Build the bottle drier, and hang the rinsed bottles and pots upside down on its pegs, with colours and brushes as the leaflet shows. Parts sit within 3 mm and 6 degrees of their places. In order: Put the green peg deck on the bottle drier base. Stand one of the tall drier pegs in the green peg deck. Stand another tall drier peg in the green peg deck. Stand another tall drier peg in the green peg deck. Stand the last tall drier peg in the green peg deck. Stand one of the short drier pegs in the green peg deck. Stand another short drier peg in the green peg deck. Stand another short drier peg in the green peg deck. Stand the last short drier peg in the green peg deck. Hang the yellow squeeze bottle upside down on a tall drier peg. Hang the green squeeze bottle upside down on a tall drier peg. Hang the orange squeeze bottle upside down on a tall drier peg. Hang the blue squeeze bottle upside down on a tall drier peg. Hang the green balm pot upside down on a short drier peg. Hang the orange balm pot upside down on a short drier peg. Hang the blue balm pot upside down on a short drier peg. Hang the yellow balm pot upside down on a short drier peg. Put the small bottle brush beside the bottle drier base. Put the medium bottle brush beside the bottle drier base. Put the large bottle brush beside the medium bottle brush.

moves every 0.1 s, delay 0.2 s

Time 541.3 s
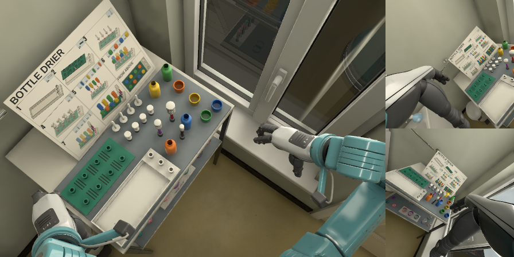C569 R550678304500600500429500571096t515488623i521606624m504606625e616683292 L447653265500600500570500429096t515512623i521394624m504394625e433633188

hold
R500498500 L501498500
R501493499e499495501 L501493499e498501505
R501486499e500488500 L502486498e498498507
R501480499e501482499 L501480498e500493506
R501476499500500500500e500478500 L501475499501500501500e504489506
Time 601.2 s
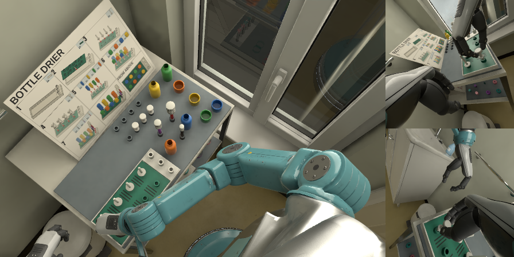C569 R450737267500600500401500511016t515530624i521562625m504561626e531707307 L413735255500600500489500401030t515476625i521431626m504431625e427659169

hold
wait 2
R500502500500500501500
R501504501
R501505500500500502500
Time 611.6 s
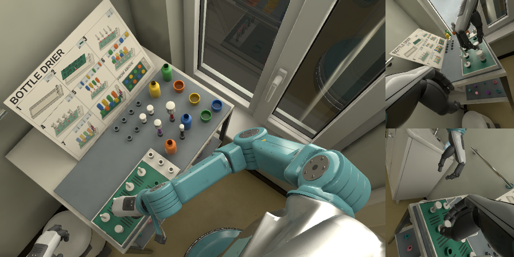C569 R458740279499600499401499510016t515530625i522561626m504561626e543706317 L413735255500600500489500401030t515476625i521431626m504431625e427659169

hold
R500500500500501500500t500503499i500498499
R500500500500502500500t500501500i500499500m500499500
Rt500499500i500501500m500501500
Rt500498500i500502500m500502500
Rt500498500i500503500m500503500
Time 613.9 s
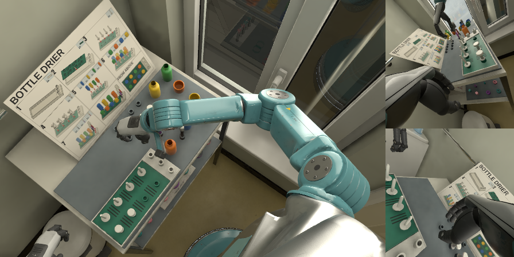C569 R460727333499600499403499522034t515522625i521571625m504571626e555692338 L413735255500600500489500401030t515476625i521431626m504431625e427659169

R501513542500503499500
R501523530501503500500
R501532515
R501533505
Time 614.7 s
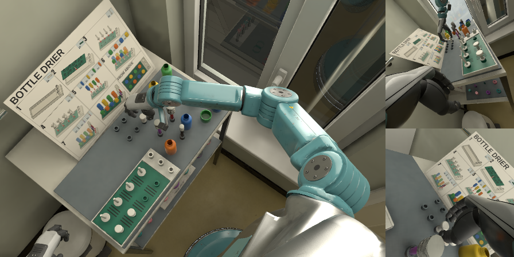C569 R461742355500600500404500527034t515522625i521571625m504571626e556691339 L413735255500600500489500401030t515476625i521431626m504431625e427659169

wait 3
Rt500507499i500496500m500494499
hold
Rt500506500m500494500
Rt500504500i500496500m500495500
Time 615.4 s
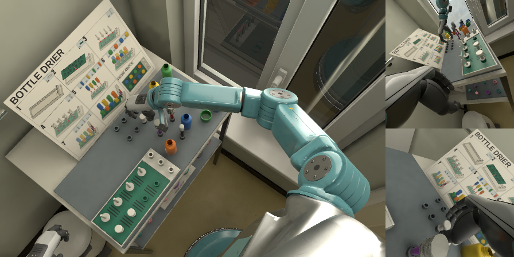C569 R461743355500600500404500528032t515523625i521570625m504570626e556691339 L413735255500600500489500401030t515476625i521431626m504431625e427659169

Rt500503500i500496500m500495500
Rt500504500i500496500m500495500
Rt500504500i500496500m500495500
Rt500499500i500496500m500501500
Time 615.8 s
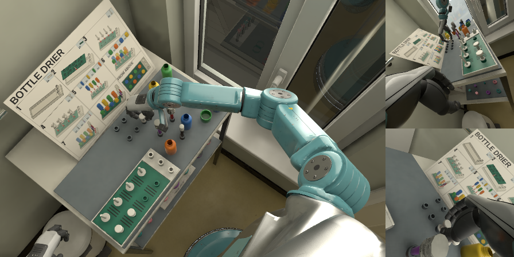C569 R461743355500600500404500528018t515530624i521565625m504562625e556691339 L413735255500600500489500401030t515476625i521431626m504431625e427659169

Rt500502499i501500500m500499499
Rt501506498i500499499m500498499
R500496500
R500488500
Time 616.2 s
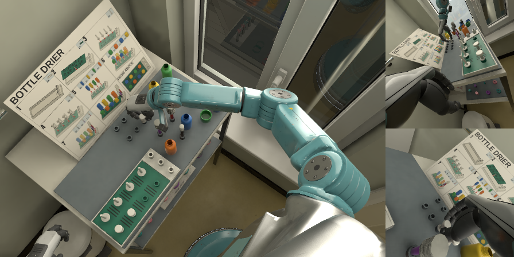C569 R461743355500600500404500528018t515529625i521562625m504561625e556691339 L413735255500600500489500401030t515476625i521431626m504431625e427659169

R500477496500499500500t500504499
R500468490
R501467478500498500500
R503474461500497500500
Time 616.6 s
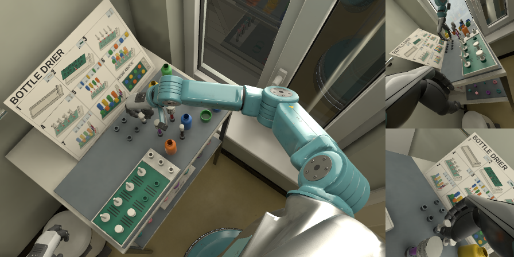C569 R461739355500600500404500528016t516531624i521564625m504561626e556690340 L413735255500600500489500401030t515476625i521431626m504431625e427659169

R504481450500497500500
R504483446500497500500e498504497
R504483446499497500500
R504483446499497499500
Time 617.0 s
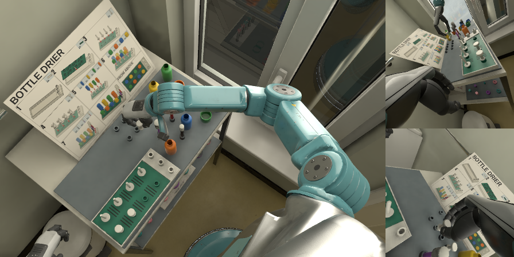C569 R462727340500600501403500524016t516531624i521563625m504561626e558690340 L413735255500600500489500401030t515476625i521431626m504431625e427659169

R504483446499496499500
R503483446500496500500
R504484446500497500500
R504485448500497499500
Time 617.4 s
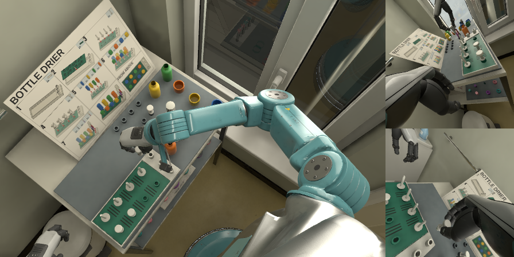C569 R464720318500600500402500520016t516531624i521563625m504561626e553692338 L413735255500600500489500401030t515476625i521431626m504431625e427659169

R503494455500497499500
R502508465500497500500
R502526477499497500500
R501542489499496500500
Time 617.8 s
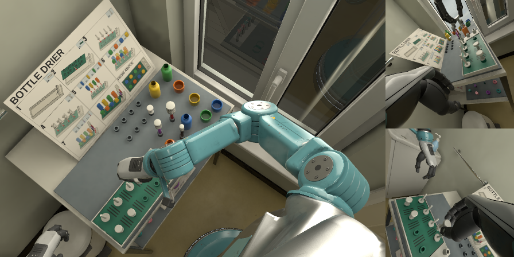C569 R466714296500600501401500516016t516531624i521563625m504561626e544696331 L413735255500600500489500401030t515476625i521431626m504431625e427659169

R501545497
R500535500
R500520500500499500500t499503500i500498500m501497499
R500508500
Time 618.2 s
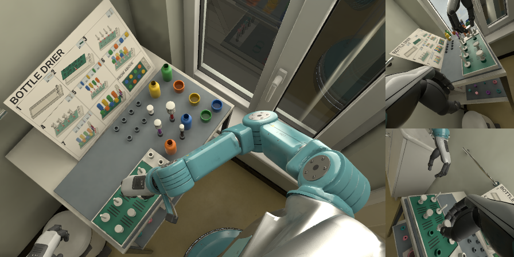C569 R466731290500600500401500511016t516531624i521563625m504561626e549702326 L413735255500600500489500401030t515476625i521431626m504431625e427659169

hold
hold
R500500500
hold
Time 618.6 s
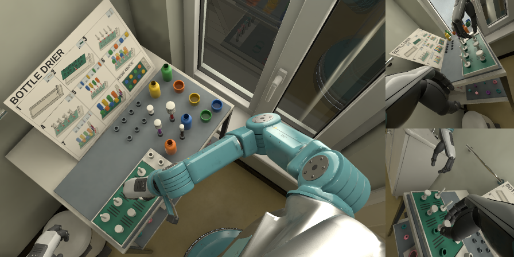C569 R466734290500600500401500510016t515530625i521563625m505560625e550702326 L413735255500600500489500401030t515476625i521431626m504431625e427659169

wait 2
R501502501
R501504501
R501505501
R500505500
R500506500
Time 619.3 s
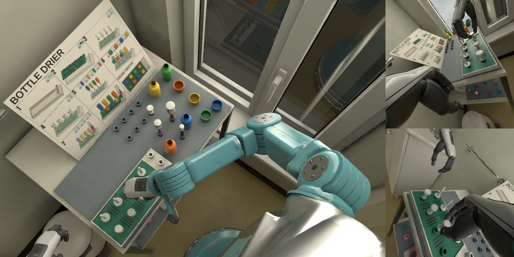C569 R466735290500600500401500510016t515530625i521563625m505560625e551703326 L413735255500600500489500401030t515476625i521431626m504431625e427659169

R500506500e501499501
hold
hold
Rt500505499
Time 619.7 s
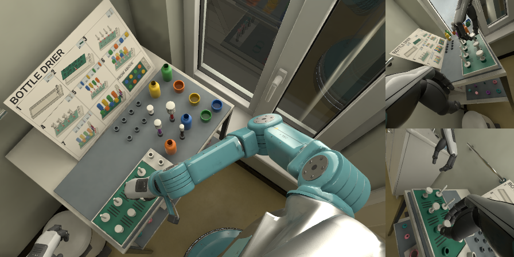C569 R466737290500600500401500510016t515530625i521563625m505560625e551703326 L413735255500600500489500401030t515476625i521431626m504431625e427659169

hold
hold
R500502500
R500504500500500501500
R501505500
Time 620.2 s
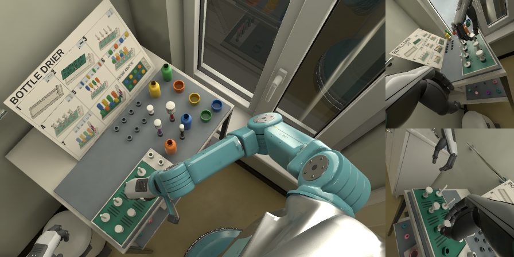C569 R466738290500600500401500510016t515531625i521563625m505560626e552703326 L413735255500600500489500401030t515476625i521431626m504431625e427659169

R501504500
hold
hold
hold
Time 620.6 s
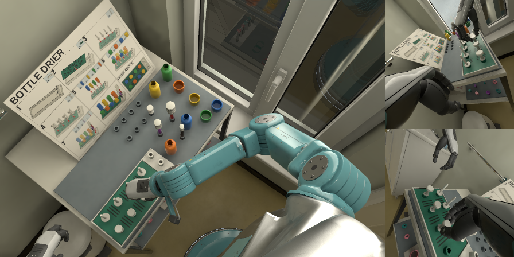C569 R467739290499600500401499510016t515531625i521563625m505560626e553703326 L413735255500600500489500401030t515476625i521431626m504431625e427659169

R500500500500501500500t500502500i500499500m500499500
R500500500500502500500t501500500i500499500m500499500
Rt500499500i500501500m500501500
Rt500498500i500502500m500502500
Rt500498500i500503500m500503500
R500499500t500497500i500503500m500503500
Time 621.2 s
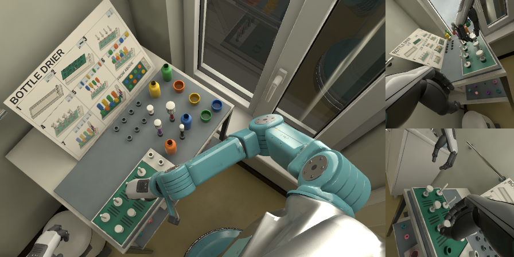C569 R466739290499600500401499512018t516529625i521564625m504561626e553703326 L413735255500600500489500401030t515476625i521431626m504431625e427659169

R500492500500499500500t500493500i500507500m500509500
R500482501t500495500i500505500
R500470505500500500500t500497499
R500464511500502500500
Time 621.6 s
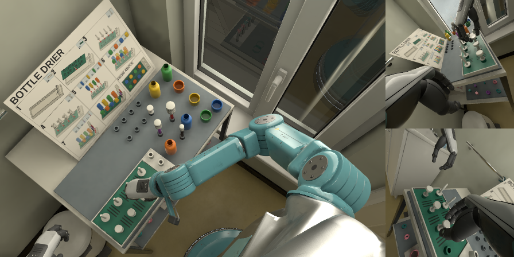C569 R467737290499600500401499511029t515524625i521569625m504568626e552703326 L413735255500600500489500401030t515476625i521431626m504431625e427659169

R500472526
R500485541500502499500m500500499
R500492550500503500500
R500494552500503500500
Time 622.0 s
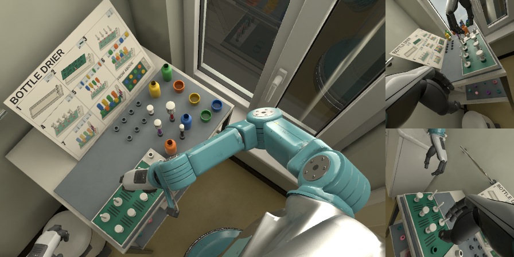C569 R466725298499600500401499513033t515523624i521571626m504571626e552697332 L413735255500600500489500401030t515476625i521431626m504431625e427659169

R500494552500503500500e516480520
R500494552
R500494552500502500500
R500494552500503500500
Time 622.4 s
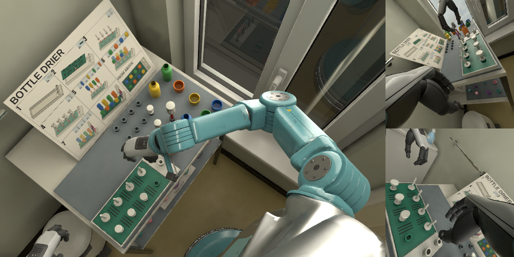C569 R467723317500600500401500517033t515523624i521571626m504571625e557692339 L413735255500600500489500401030t515476625i521431626m504431625e427659169

R500493553500503500500
R501494552500503500500
R501495551500503500500
R500499548501503500500
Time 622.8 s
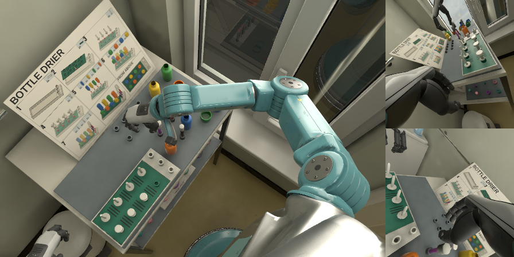C569 R467720342500600500402500521033t515523624i521571626m504571625e562683345 L413735255500600500489500401030t515476625i521431626m504431625e427659169

R500509539501503500500
R500520529
R500534516500502500500
R500544506500503500500
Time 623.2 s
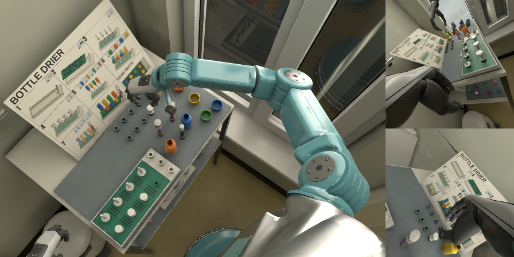C569 R467720359500600500403500524033t515523624i521571626m504571625e562681346 L413735255500600500489500401030t515476625i521431626m504431625e427659169

R500543501
R501535500501501500500
R500524499
R500515500
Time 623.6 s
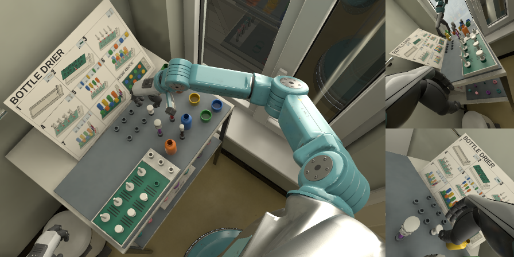C569 R467736363500600499404500527033t515523624i521571626m504571625e561686343 L413735255500600500489500401030t515476625i521431626m504431625e427659169

R500508500
hold
hold
hold
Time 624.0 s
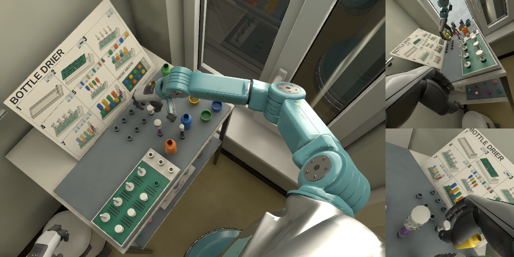C569 R467743363500600500404500528033t515523624i521571626m504571625e560689341 L413735255500600500489500401030t515476625i521431626m504431625e427659169

hold
Rt500504500i500495500m500496500
hold
Rt500504500i500494500m500496500
Rt500504500i500494500m500496500
Ri500494500m500496500
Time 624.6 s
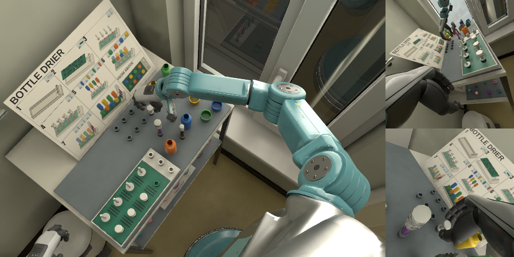C569 R467743363500600500404500528026t515526624i521567626m504568625e560689341 L413735255500600500489500401030t515476625i521431626m504431625e427659169

Rt500503500i500494500m500496500
Rt500501500m500496500
Rt500499500i500500499m500496500
Ri500500499m500496500
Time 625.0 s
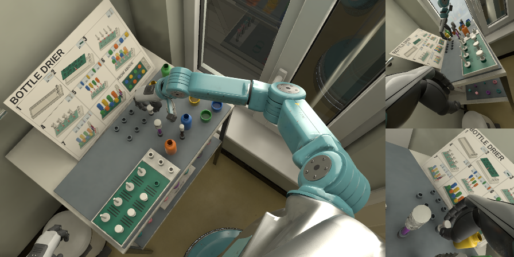C569 R467743363500600500404500528019t515528624i521561626m505563625e560689341 L413735255500600500489500401030t515476625i521431626m504431625e427659169

Rm500496500
Rm500495500
Rt500505499i500498500m499500500
R500496500t500506499
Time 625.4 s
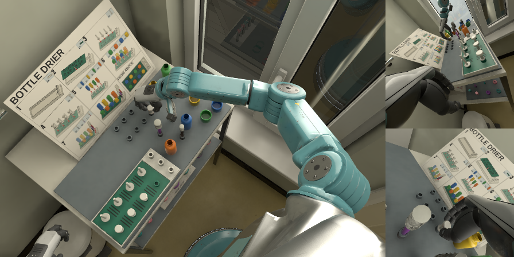C569 R467743363500600500404500528018t515527624i521561625m505559625e560689341 L413735255500600500489500401030t515476625i521431626m504431625e427659169

R500489500t500507499i500497499m500500499
R500476500t500505499
R500464500500499500500m501497499
R500454500500498500500
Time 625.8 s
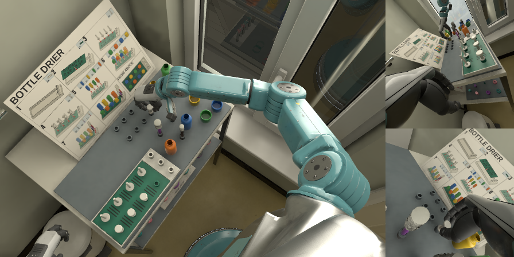C569 R467740363500600500404500528016t515529624i521560625m504560625e561687343 L413735255500600500489500401030t515476625i521431626m504431625e427659169

R500449500500498500500
R500451496499498500500
R501458491499497500500
R502471482500497499500e502488506
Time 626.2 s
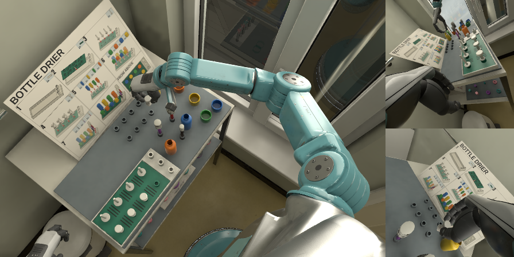C569 R467721363500600501403500525016t515529624i521560625m505559625e561680347 L413735255500600500489500401030t515476625i521431626m504431625e427659169

R503485471500497500500
R504499461500497500500
R506510454500497500500
R506515450500497500500
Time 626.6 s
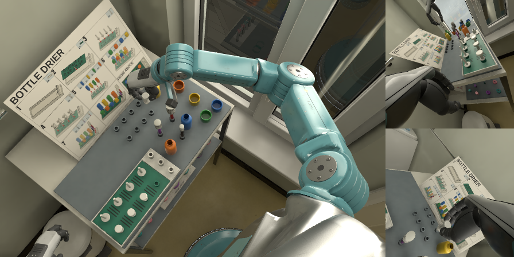C569 R468711353500600500402500521016t515529624i521560625m505559625e563678348 L413735255500600500489500401030t515476625i521431626m504431625e427659169

R506516448499497500500
R506516448499497499500
R507516448499497499500
R506516449500497500500
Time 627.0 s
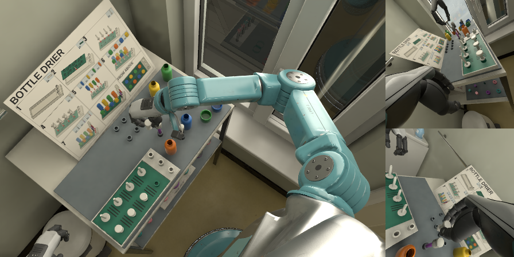C569 R470716335499600501402499518016t515529624i521560625m505559625e564682345 L414735255500600500489500401030t515476625i521431626m504431625e427659169

R506517449500497500500
R506519453
R505524460499497500500
R503526472
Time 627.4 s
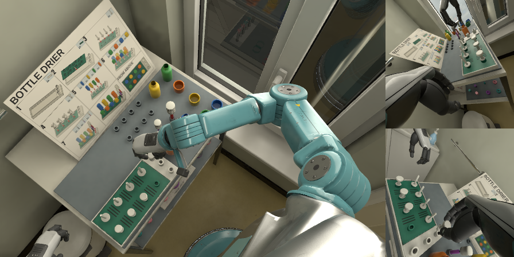C569 R473724311500600500401500513016t515529624i521560625m505559625e561693338 L413735255500600500489500401030t515476625i521431626m504431625e427659169

R502523487
R501516497
hold
hold
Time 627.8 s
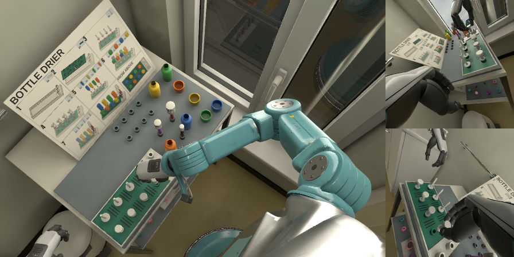C569 R474732302500600500401500511016t515529624i521560625m505559625e562697334 L413735255500600500489500401030t515476625i521431626m504431625e427659169

hold
hold
R500500501501500500500
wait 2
R499502500
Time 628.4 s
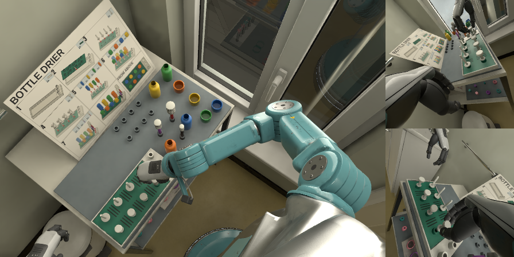C569 R474734302500600500401500511016t515529624i521560625m505559625e562698333 L413735255500600500489500401030t515476625i521431626m504431625e427659169

R499504501
R500505501
R500505500
R500506500
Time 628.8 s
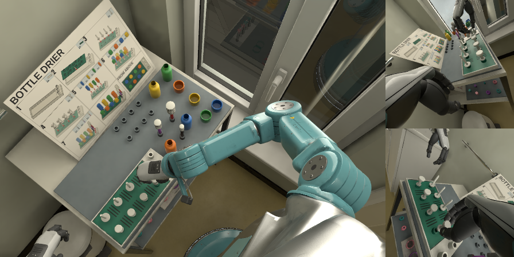C569 R474735302500600500401500511016t515529624i521560625m505559625e563698333 L413735255500600500489500401030t515476625i521431626m504431625e427659169

R500506500
hold
hold
hold
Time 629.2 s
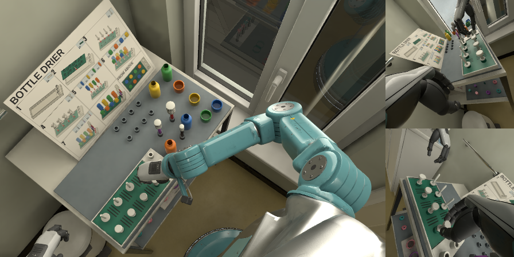C569 R474738302500600500401500511016t515529624i521560625m505559625e563698333 L413735255500600500489500401030t515476625i521431626m504431625e427659169

hold
hold
R500502499501500500500
R500505499502500500500
R500506499
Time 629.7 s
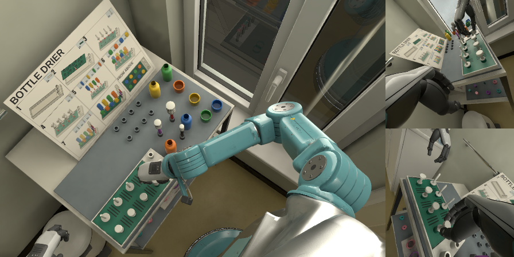C569 R474738302500600501401500511016t515529624i521560625m505560625e563698333 L413735255500600500489500401030t515476625i521431626m504431625e427659169

R500504499502500500500
R500502499
hold
hold
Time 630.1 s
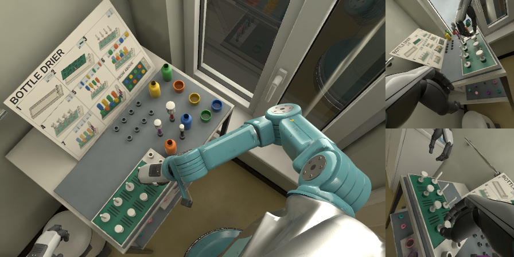C569 R474740302500600503401500511016t515529624i521560625m505559625e563699332 L413735255500600500489500401030t515476625i521431626m504431625e427659169

Rt500502500i500499500m500499499
R500500500500501500500t500499500i500499500m500499500
Ri500501500m500501500
Rt500498500i500502500m500502500
R500501500t500498500i500503500m500503500
R500499500t500497500i500503500m500503500
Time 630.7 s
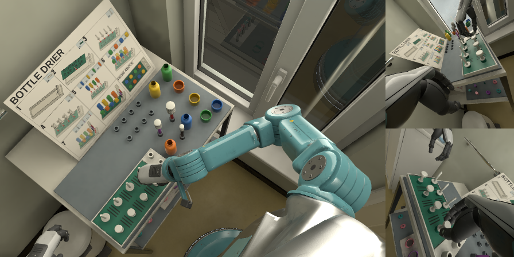C569 R474739302500600504401500512018t515527624i522560625m504560626e563700331 L413735255500600500489500401030t515476625i521431626m504431625e427659169

R500490500t500492500i500509500m500511500
R499479501500499500500t500488500i500514500m500516500
R499469507499500500500t500491500m500513500
R499464516499502500500t500496500e494484516
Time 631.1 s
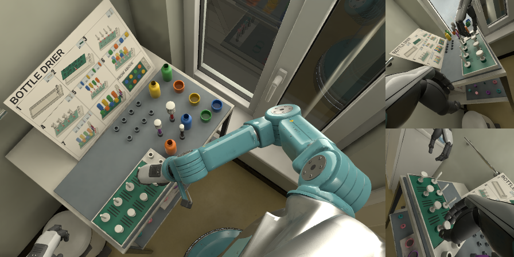C569 R474738301500600504401500512026t515524624i522565625m504565625e562699331 L413735255500600500489500401030t515476625i521431626m504431625e427659169

R498473533499503500500i500503500
R497486547500503499500
R497493555500503499500
R497493556499503500500
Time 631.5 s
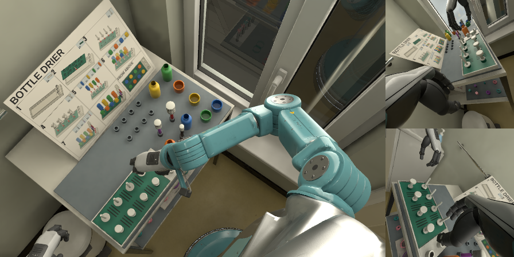C569 R473725311500600502401500514047t515516624i522577625m504578626e562691339 L413735255500600500489500401030t515476625i521431626m504431625e427659169

R497493556499503501500
R497493556500503501500
R497494556500503500500
R497494556500503500500
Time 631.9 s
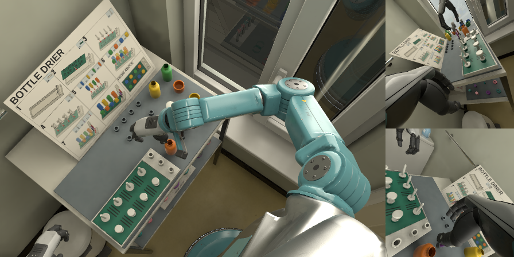C569 R472722335500600501402500518047t515516624i522578625m504578626e567684345 L413735255500600500489500401030t515476625i521431626m504431625e427659169

R497494556500503500500
R497493556500503500500
R497493556500503500500
R497496554500503501500
